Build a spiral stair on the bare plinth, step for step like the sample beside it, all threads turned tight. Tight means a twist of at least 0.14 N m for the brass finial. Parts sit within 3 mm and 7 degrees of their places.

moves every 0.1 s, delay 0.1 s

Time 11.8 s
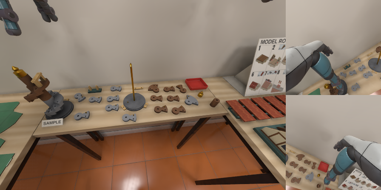C548 R567500344500600500494500600119t521486652i530630654m506630655e653507269 L425513330500600500506500400119t521514652i530370654m506370654e337508251

hold
B495499501
B484498504
B468496507
B454495510
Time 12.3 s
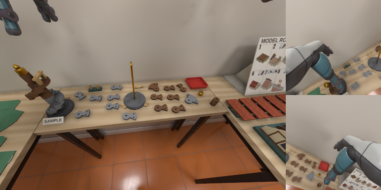C548 R567500344500600500494500600119t521486652i530630654m506630655e653506267 L425513330500600499506499400119t521514652i530370654m506370654e337508250

B445493511
B442493512
B446493512
B455494510
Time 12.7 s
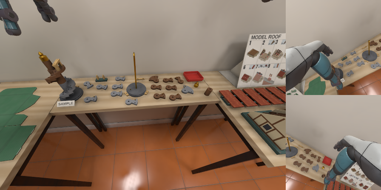C548 R567499344500600501494499600119t521486652i530630654m506630655e653507270 L425513330500600501506501400119t521514652i530370654m506370654e337509252

B468496507
B484498504
hold
hold
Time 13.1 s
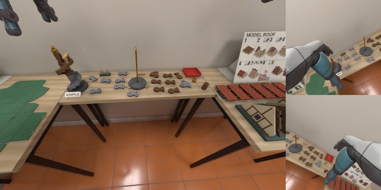C548 R567499344500600501494499600119t521486652i530630654m506630655e653507270 L425512330500600501506501400119t521514652i530370654m506370654e337509252

hold
hold
hold
hold
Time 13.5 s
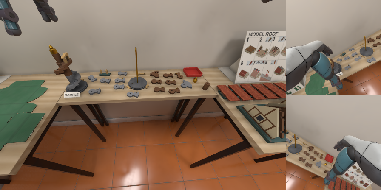C548 R567500344500600500494500600119t521486652i530630654m506630655e653507269 L425513330500600500506500400119t521514652i530370654m506370654e337508252

hold
hold
hold
hold
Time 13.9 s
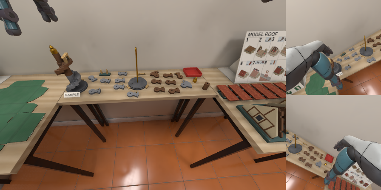C548 R567500344500600500494500600119t521486652i530630654m506630655e653507268 L425513330500600500506500400119t521514652i530370654m506370654e337508251

hold
Li498500500m500512500
Li495500500m500542491
Li493500499m501567464
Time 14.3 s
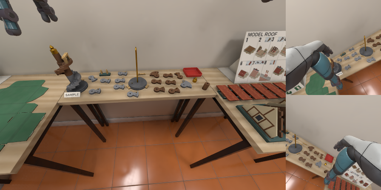C548 R567500344500600500494499600119t521486652i530630654m506630655e653507269 L425513330500600500506500400114t521514652i528371654m506388653e337508251

Li494500499m502558446
Lm501530455
Lm501508475
Lm501502490
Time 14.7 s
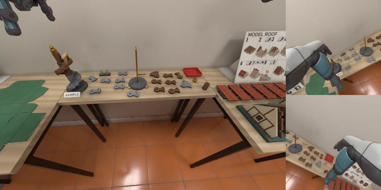C548 R567500344500600500494499600119t521486652i530630654m506630655e653507269 L425513330500600500506500400085t522514652i522371653m508445598e337508251

hold
hold
L501506503500498500500t500499500i500507502m500500499
L503514508499494499500t500496501i500512502
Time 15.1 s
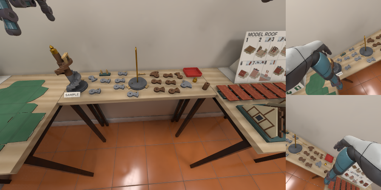C548 R567500344500600501494499600119t521486652i530630654m506630655e653507269 L426514330500600500507500400084t522513652i522372653m508446594e337509252

L505527516499490498500t500493501i500514501
L507537523499486498500t500491501i500512500
L508543526499483498500t500489500i500510500e508505520
L508545527499482498500t500489500i500505500
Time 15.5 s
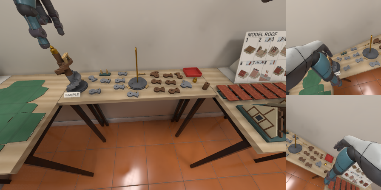C548 R567500344500600500494499600119t521486652i530630654m506630655e653507269 L428528339504600498526497403065t522503653i522389654m508446593e340511258

L509545527499483498500t500489500i500504500
L508546527499483497500t500494500
L508546527500482497500t500495500e514510526
L508546527500482497500i500504500m500500499e514509525
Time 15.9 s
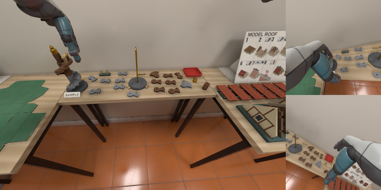C548 R567500344500600501494499600119t521486652i530630654m506630655e653507269 L432547350508600498549494413053t522493653i522393654m508446593e345515269

L509545527501482498500i499500500m500500499
L509545527501482498500m501500500
L509545527501482497500i500498500m500500501
L508546526501482497500e517516525
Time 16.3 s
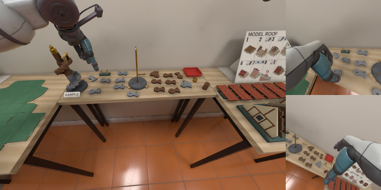C548 R567499344500600501494499600119t521486652i530630654m506630655e653506269 L436565362513599500570491429051t522491653i521393654m509446593e352521280

L508545526501483497500e518516524
L508542525501484498500e518517523
L507536521501486498500e517516520
L505529515501489499500
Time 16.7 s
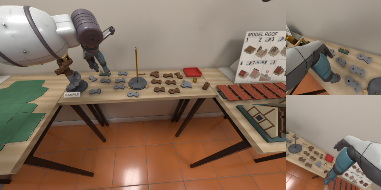C548 R567500344500600500494500600119t521486652i530630654m506630655e653506269 L439583372516599504584488448051t522491653i522393654m508446593e359528290

L503517510501492499500
L502511506501495499500
L502505504
L501503502
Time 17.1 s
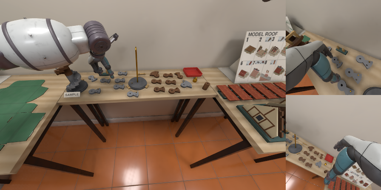C548 R567499344500600501494499600119t521486652i530630654m506630655e653506269 L440589376517598507588488455051t522491653i522393654m508446593e362532293

hold
hold
hold
L500506500500499500500
L500513501
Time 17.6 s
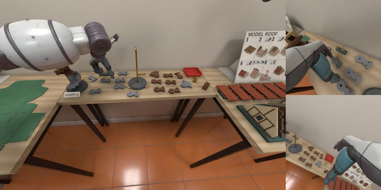C548 R567499344500600501494499600119t521486652i530630654m506630655e653507269 L440590376517598507588488455051t522491653i522393654m508446593e362532293

L500518501501500501500
L499518501501500501500e500506500
L500516500e500504500
L500510500
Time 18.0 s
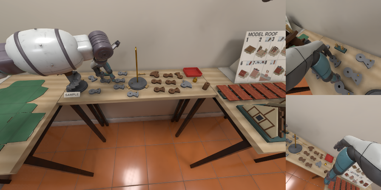C548 R567500344500600500494499600119t521486652i530630654m506630655e653507269 L440597376516598508589489455051t522491653i522393654m508446593e363535294

L500505499
L500503499
L500503500
hold
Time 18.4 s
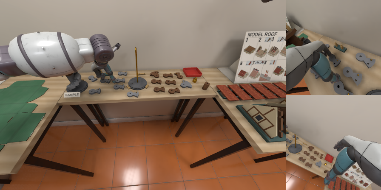C548 R567500344500600501494499600119t521486652i530630654m506630655e653507269 L440598377516598508589490455051t522491653i522393654m508446593e363536294

hold
L497502497
L494502493500500500500i499500501
L491502490
L490502489
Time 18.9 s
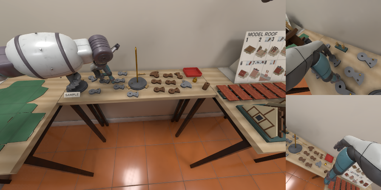C548 R567500344500600500494499600119t521486652i530630654m506630655e653507269 L438598374515598509589491455051t522491653i522394655m508446593e361536292

L492503490i499500500
L494503493
L497503496
L498503498i499499499
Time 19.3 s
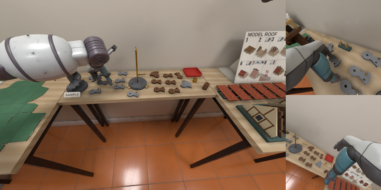C548 R567500344500600501494499600119t521486652i530630654m506630655e653507269 L436598371515598509589491455051t522491653i521394655m508446593e358536289

hold
hold
hold
hold
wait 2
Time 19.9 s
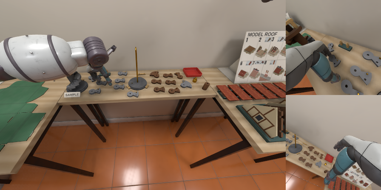C548 R567500344500600501494499600119t521486652i530630654m506630655e653507269 L436598371515598509589491455051t522491653i521393654m508446593e358536289

hold
L500495500500500500500
L500488500
L500481500e499489499
L499480499499500499500i501500500e498488498
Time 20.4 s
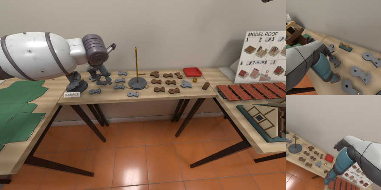C548 R567500344500600500494500600119t521486652i530630654m506630655e653507268 L436594371515598509589491455051t522491653i521393654m508446593e358534289

L499484499499500498500
L499491500
L500496500499500499500
L500498500
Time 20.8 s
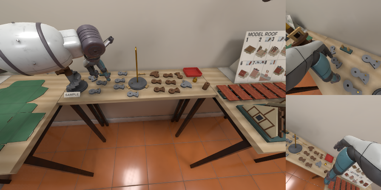C548 R567499344500600501494499600119t521486652i530630654m506630655e653507269 L435589370517598508589489455051t522491653i522393654m508446593e357532288

hold
hold
hold
L500506500
L500513500
